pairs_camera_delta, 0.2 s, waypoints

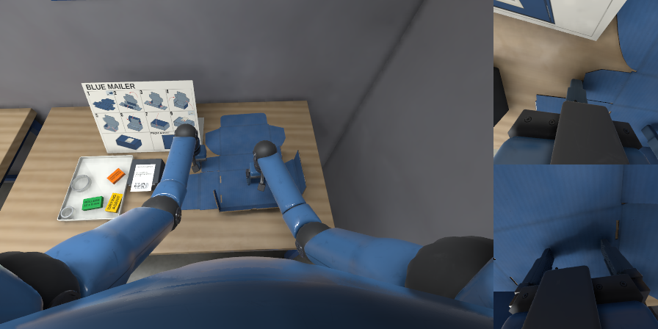R 60 65 950, 0 48 88, 100 -7 4, 93. L -208 4 987, 0 48 88, 100 -8 5, 0. Base. Head -2 61. Camera 877, 0 -49 -87

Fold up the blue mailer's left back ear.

R: position x=+0 y=+8 z=+14 rotation rx=-0.3 ry=+0.0 rz=+0.0 grip=+1 | L: position x=+9 y=-1 z=+5 rotation rx=-0.1 ry=+0.1 rz=+0.0 | base forward=+0 left=+0 turn_left=+0.0 | head pan=-0.1 tilt=+0.0
